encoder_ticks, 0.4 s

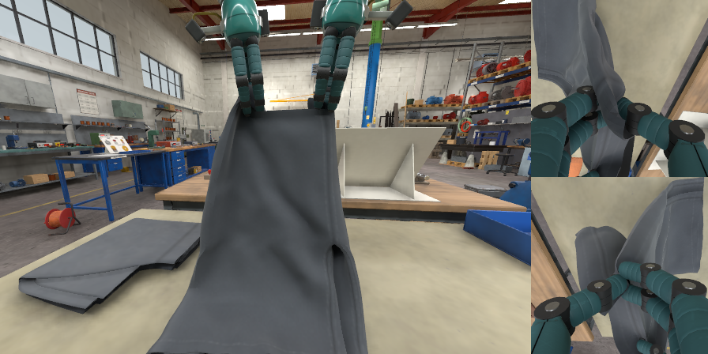R joints 98 36 -46 74 81 -106 -113, 553 -64 352, 20 11 -97, -96 21 -17, 0, tips 0 -2 141, 12 7 145, -12 8 145. L joints 105 41 -62 72 -87 96 65, 558 62 347, 19 -11 -98, 97 17 17, 0, tips 0 2 141, 12 -8 145, -12 -8 145. Torso joints 484. Base. Head 5 12. Camera 203 8 294, 97 9 -21, 9 -100 0
3161,2462,1523,2890,2966,839,766,0,0,-2,141,12,7,145,-12,8,145,3246,2512,1339,2871,1055,3144,2783,0,0,2,141,12,-8,145,-12,-8,145,484,0,0,2048,2106,2184

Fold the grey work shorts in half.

3239,2537,1457,2989,3044,870,833,0,0,18,128,12,-12,134,-12,-12,135,3287,2561,1362,2977,1055,3163,2850,0,0,-18,128,12,11,135,-12,12,135,484,0,0,2048,2106,2185
